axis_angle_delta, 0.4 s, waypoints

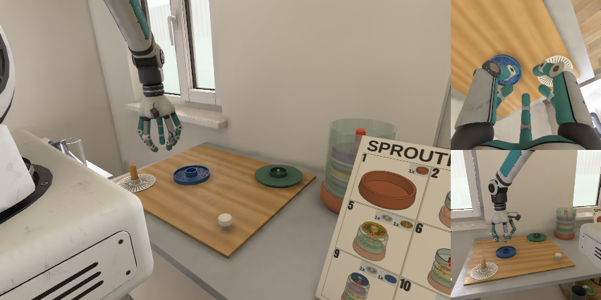R 519 414 158, 0 0 -100, 0 100 0, 51, tips 0 -33 147, 32 -11 146, 20 27 146, -19 27 147, -32 -11 146. Base. Camera 81 -272 434, 67 64 -36, 67 -74 -6

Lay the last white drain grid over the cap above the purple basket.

position: -5.7 10.4 -5.7; rotation: 0.93 0.12 0.34 0.2; gripper: 5.1; thumb: 0.0 0.2 0.0; index: -0.1 0.0 0.0; middle: 0.0 -0.1 0.0; ring: 0.1 -0.1 0.0; little: 0.1 0.0 0.0
base: 0.0 0.0 0.0
